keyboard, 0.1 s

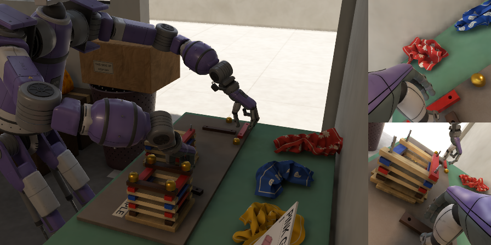R -12 588 973, 0 100 0, 56 0 83, 28, tips 14 25 124, 23 68 126, 6 68 126, -10 40 66. L 232 588 1352, 0 100 0, -93 0 37, 29, tips 14 -25 124, 24 -69 126, 6 -68 125, -10 -40 66. Base. Camera 634, 0 39 92, 100 -1 0

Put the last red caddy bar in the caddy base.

L> f5
